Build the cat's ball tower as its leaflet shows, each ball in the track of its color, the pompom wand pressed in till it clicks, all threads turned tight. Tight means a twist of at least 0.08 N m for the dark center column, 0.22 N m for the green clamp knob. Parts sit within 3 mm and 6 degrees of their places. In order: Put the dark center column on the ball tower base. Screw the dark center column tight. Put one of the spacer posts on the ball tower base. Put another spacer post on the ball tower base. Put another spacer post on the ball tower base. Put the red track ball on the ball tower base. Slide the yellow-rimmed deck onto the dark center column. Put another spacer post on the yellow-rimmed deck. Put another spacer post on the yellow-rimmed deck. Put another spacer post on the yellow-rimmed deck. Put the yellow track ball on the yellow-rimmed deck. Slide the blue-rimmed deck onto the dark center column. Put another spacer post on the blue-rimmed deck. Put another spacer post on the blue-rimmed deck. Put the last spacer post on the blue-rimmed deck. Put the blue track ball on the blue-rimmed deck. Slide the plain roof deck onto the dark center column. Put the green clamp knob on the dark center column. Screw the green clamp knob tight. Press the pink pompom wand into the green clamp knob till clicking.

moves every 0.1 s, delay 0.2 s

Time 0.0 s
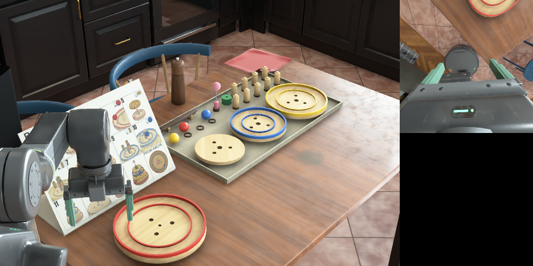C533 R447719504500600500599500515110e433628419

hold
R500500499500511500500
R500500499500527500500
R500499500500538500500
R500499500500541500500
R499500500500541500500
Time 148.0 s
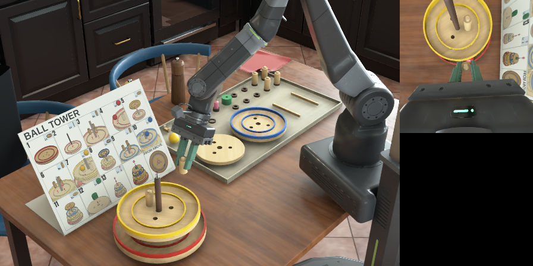C533 R486750592472589465422500563020e556620610

R488511462499501500500
R492520475
R497522490
R500516499500500501500
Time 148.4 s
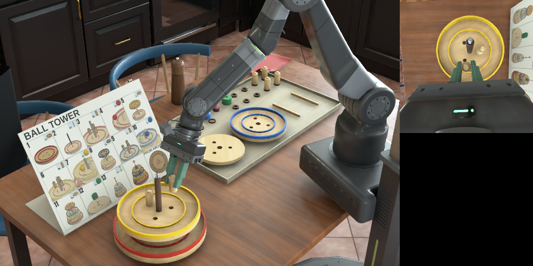C533 R480751572472589465423500564020e554623599

R501507502
R501501501
hold
hold
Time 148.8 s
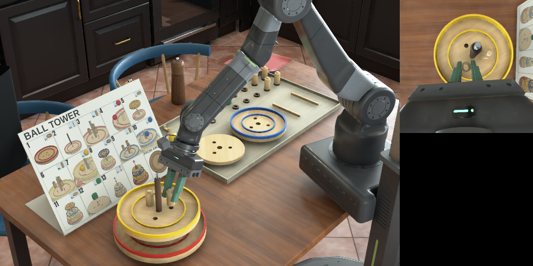C533 R480758569471589465423500564020e549628596

hold
hold
R501500502
hold
hold
R501499501
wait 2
R500503500
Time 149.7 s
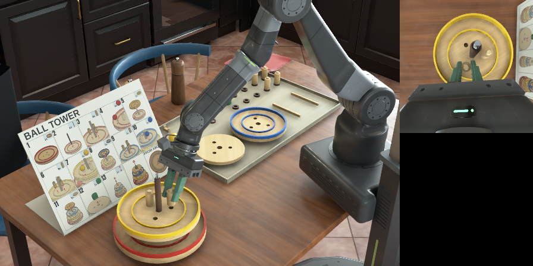C533 R480758569471589465423500564020e549628596

R500507500
R501508500
R501506500
R501504501
hold
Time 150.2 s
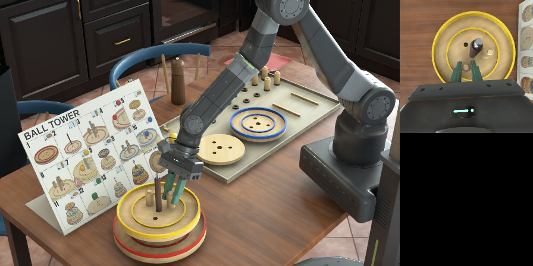C533 R480760569471589465423500564020e548629596

hold
R501500501500500500510
hold
hold
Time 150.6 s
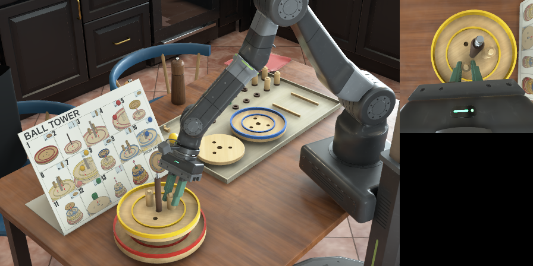C533 R480761569471589465423500564020e547629595

R500500500
R500497500
R501486500
R502473502500501500505
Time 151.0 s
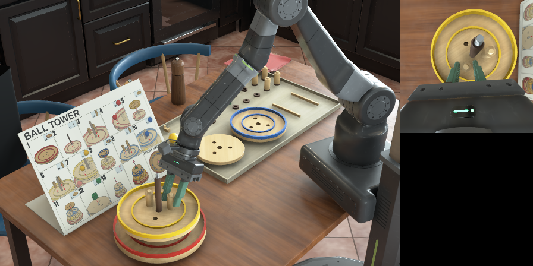C533 R480761569471589465423500564030e547630595

R505469510500503500500
R508472521500505500500
R514485535500506500500
R519497545500507500500
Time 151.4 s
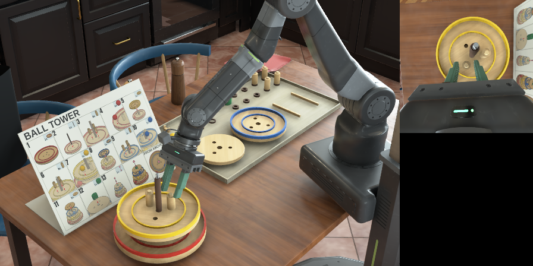C533 R480752571470589466424500565035e553624598

R522504551500508500500
R522504552500507500500
R522504551500507500500
R522504551500507500500
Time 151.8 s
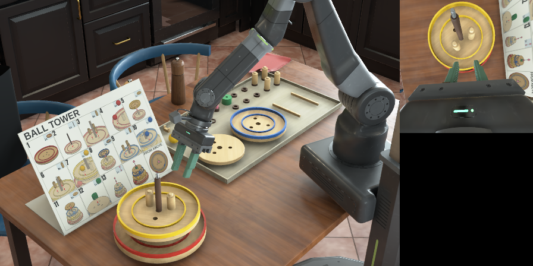C533 R487749588467589469431500573035e559619607

R523504551500508500500
R523504551500508500500
R522504551501507499500
R522505551501507499500
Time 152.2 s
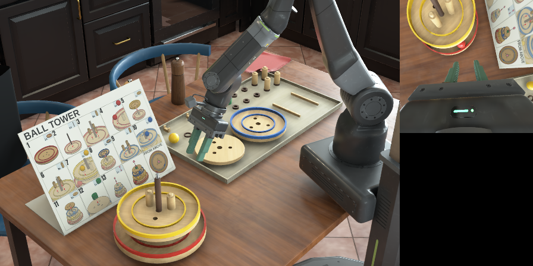C533 R496751610463589472440500580035e561616618

R523505551500507500500
R523504551500508500500
R522504551501508500500
R522504551501507500500
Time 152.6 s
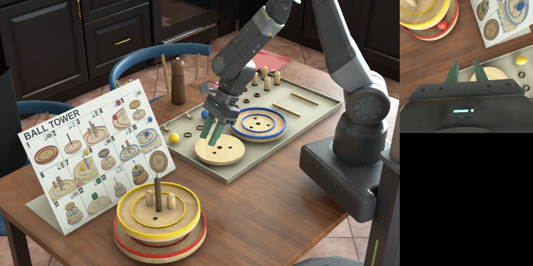C533 R505753632461589476448500586035e564615630

R523504551500507500500
R523504551500508499500
R522504551500508499500
R522504551501507500500
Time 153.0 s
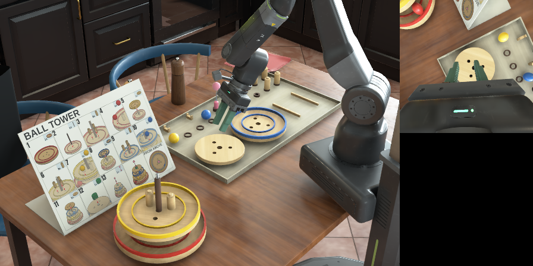C533 R514755655458589481458500591035e566615643

R522504551501507500500
R523504550501508500500
R523504550500508500500
R523503550500507500500
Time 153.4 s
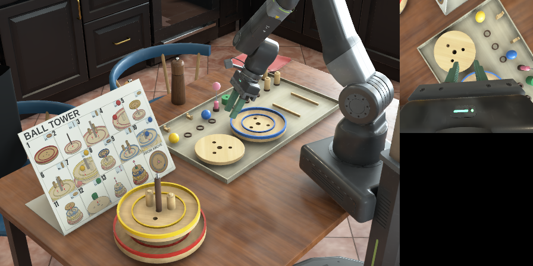C533 R523756677456589485468500595035e570617656

R522503551501507499500
R522504551501508499500
R522504550500508500500
R522504550500507500500
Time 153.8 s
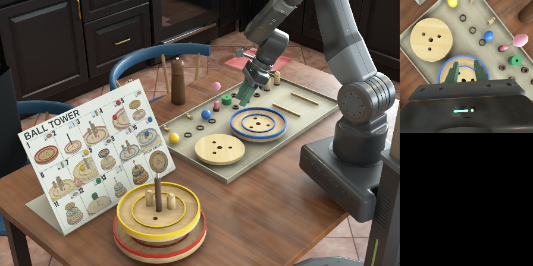C533 R532758699455589490479500598035e575621668

R523504550501507500500
R523503550501508500500
R523503550501508500500
R522503550500507500500
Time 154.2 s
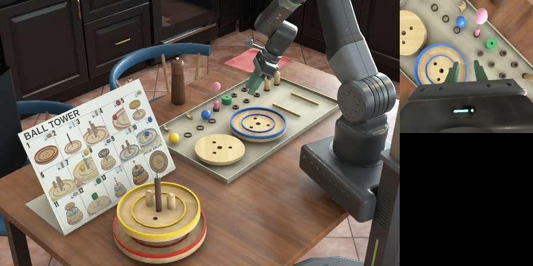C533 R541760721454589495490501599035e580626680

R522504550500507500500
R522504550501508500500
R522503548501508499500
R520503545501507499500
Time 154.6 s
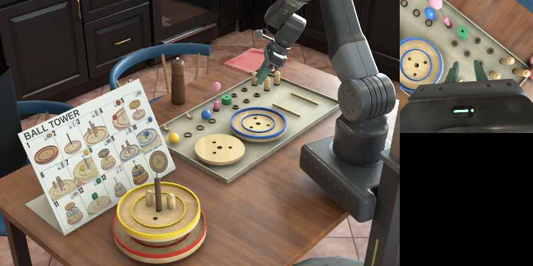C533 R550762744454589500501501600035e585632691

R514508533500505500500
R508511519500503500500
R503508507
R501502501
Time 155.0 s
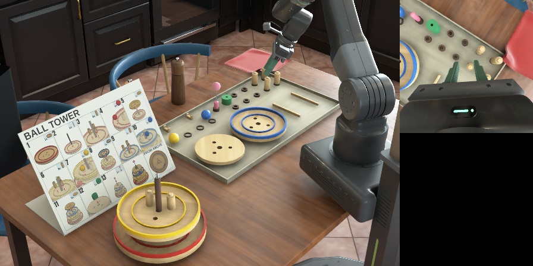C533 R558764762455589504511501599035e590639700

hold
hold
hold
hold
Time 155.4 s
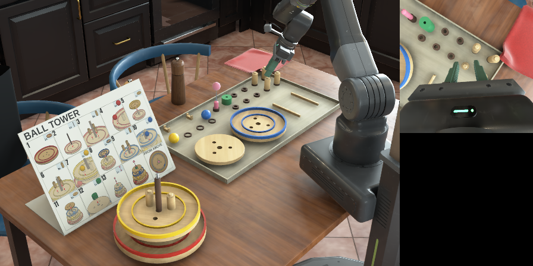C533 R559767764455589505512500599035e590641702

R500499498
R500499497
hold
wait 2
R499508498
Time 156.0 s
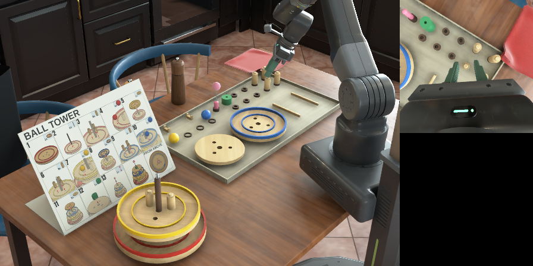C533 R559767764455589505512500599035e590641702

R499517497
R500521498
R500519499
R500515499
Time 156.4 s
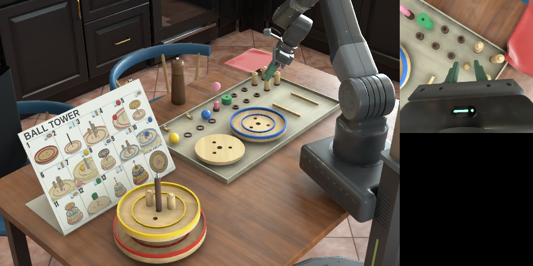C533 R559771763455589505512500599035e589643703

R500510499
hold
R500501499
hold
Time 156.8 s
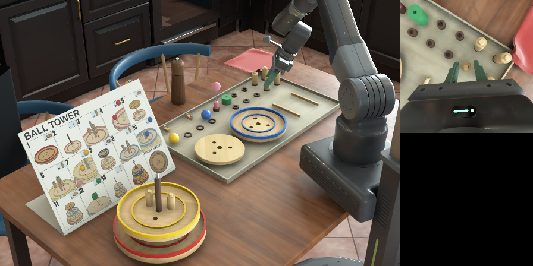C533 R559778763455589505512500599035e588648706

R500499499501500500464
hold
hold
hold
hold
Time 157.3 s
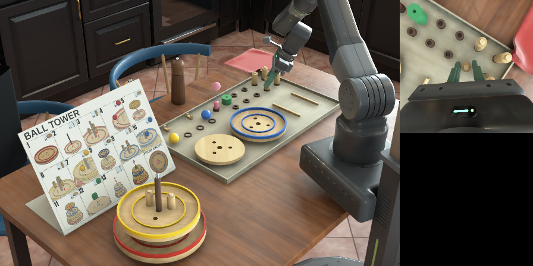C533 R559778763455589506512500599021e588648706

hold
R500494499499500500500
R500483499
R497476491497501499500
R491475476494503497500
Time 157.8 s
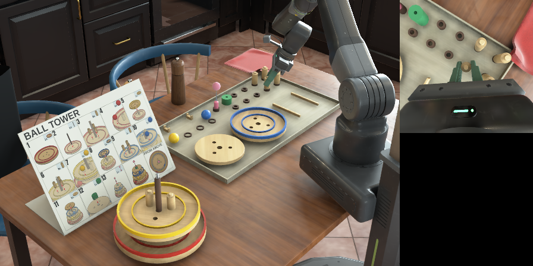C533 R559776763455589505512501599021e588647706

R485479462492503496500
R481484454491503495500
R479488451491504495500
R478488449492504494500
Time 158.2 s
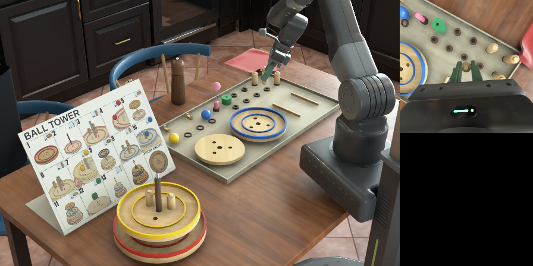C533 R555766752459591499516508598020e586639698

R479488449493504494500
R479488450494504494500
R480489450494504493500
R480489450495504493500
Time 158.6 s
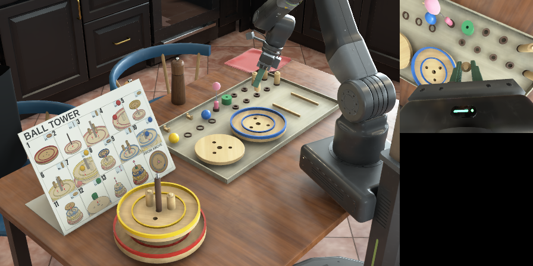C533 R546762730467594491523517596020e579630686

R480488450496504493500
R479488450496505493500
R479488451497505493500
R480488451498505492500
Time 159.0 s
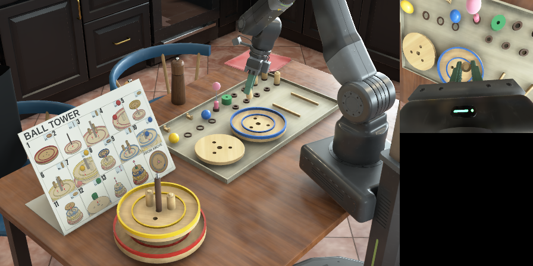C533 R537757709477596487531520593020e573623671

R481488451498505492500
R480488451499505493500
R480488452500506494500
R480488452500506494500
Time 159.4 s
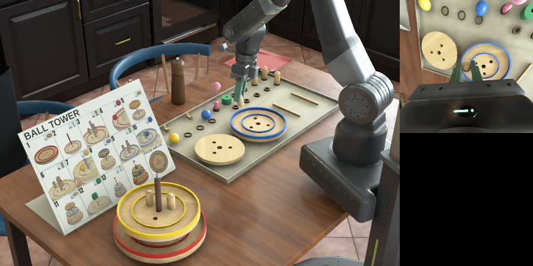C533 R529752688487598486541518589020e569618656

R480488452501506493500
R480488452502506493500
R480488452503506494500
R480488452503506495500
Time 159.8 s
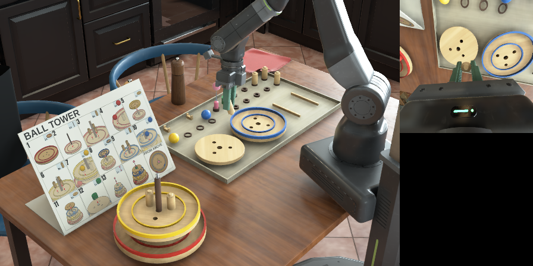C533 R520747667496599489550512586020e567615642

R480488453503506496500
R480488453504506496500
R480488453504506496500
R479488453505507496500
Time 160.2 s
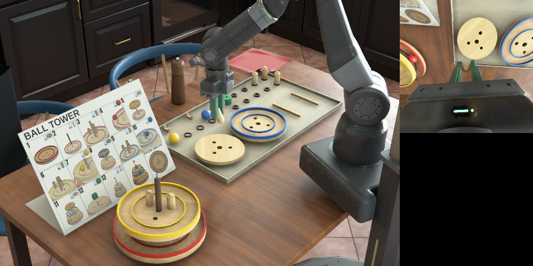C533 R511742646503600494558503581020e566614629

R479488454505507497500
R480488454506506498500
R480488454506506499500
R479488453507506499500
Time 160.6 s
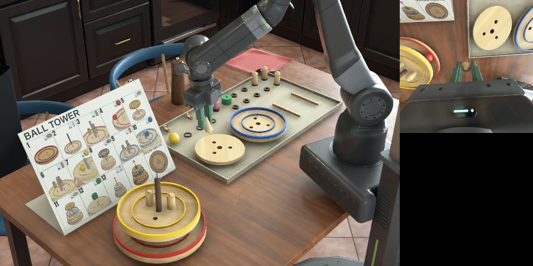C533 R502737626509600502566493575020e564614618

R479488454507506500500
R478488454507507501500
R478488454506507502500
R478488454507506502500
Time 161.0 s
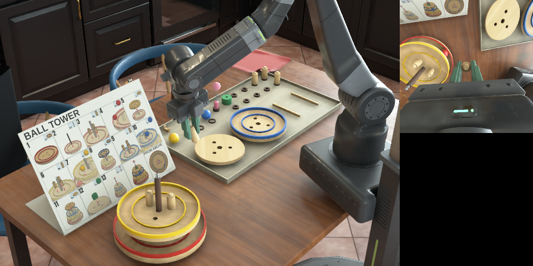C533 R493732605510599513572484567020e561617606

R479488455507506503500
R478488454507506504500
R478489454507506505500
R477491454507506506500
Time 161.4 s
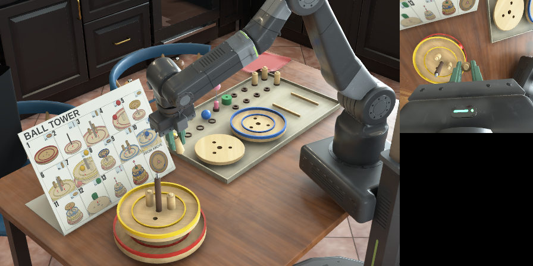C533 R484727585508597522579480558020e557623595

R478501457507507508500
R480517462508508510500
R485533473507508511500
R491545487506506512500
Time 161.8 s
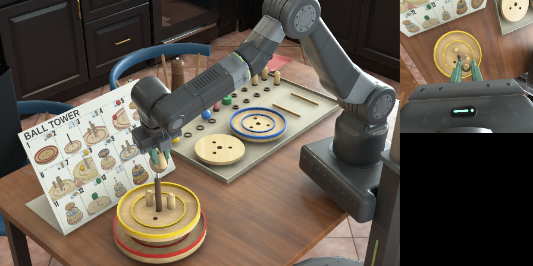C533 R474726565501595533586483547020e552631582

R496551497504505512500
R498552502503505511500
R499545503502504509500
R500534502501502505500
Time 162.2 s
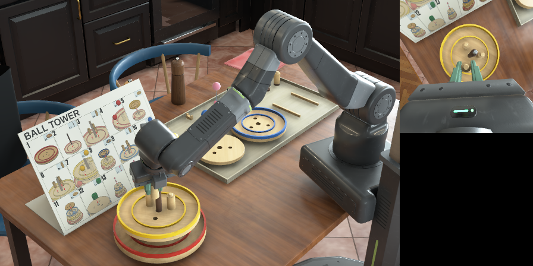C533 R470745560489591541593494537020e547642571

R501520501
R501508502500500501500
hold
hold
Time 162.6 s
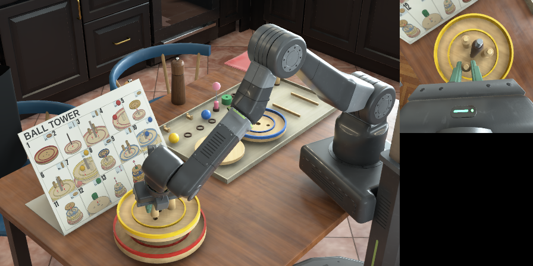C533 R470758560485589543594499535020e544649567

hold
hold
hold
R501499503
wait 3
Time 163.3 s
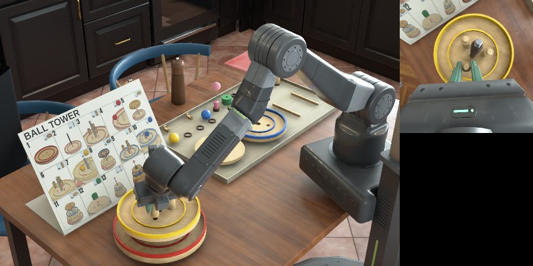C533 R470758560484589543594500535020e544648568

R500504501499500500500
R500507501
R500508501
R501507500
